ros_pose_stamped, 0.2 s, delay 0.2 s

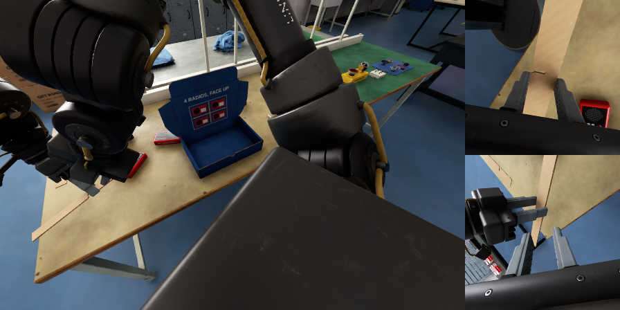R 439 -32 254, 52 31 -79, -66 -44 -61, 28. L 523 2 154, -35 -5 -94, 94 3 -35, 35. Base. Head -52 51. Camera 97 -60 554, 39 -50 -78, -79 -61 0
right_pose: {position: {x: 0.4385, y: -0.0322, z: 0.2543}, orientation: {x: -0.833, y: 0.451, z: -0.164, w: 0.275}}
right_gripper: {position: 0.0280}
left_pose: {position: {x: 0.5228, y: 0.0024, z: 0.1545}, orientation: {x: -0.683, y: -0.709, z: 0.140, w: 0.112}}
left_gripper: {position: 0.0354}
base: {forward: 0.0000, left: 0.0000, turn_left: 0.000}
head: {pan: -0.909, tilt: 0.889}

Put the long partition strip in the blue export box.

right_pose: {position: {x: 0.4336, y: 0.0020, z: 0.2458}, orientation: {x: -0.801, y: 0.462, z: -0.190, w: 0.329}}
left_pose: {position: {x: 0.5034, y: -0.0079, z: 0.2014}, orientation: {x: -0.509, y: -0.788, z: 0.295, w: 0.181}}
left_gripper: {position: 0.0320}
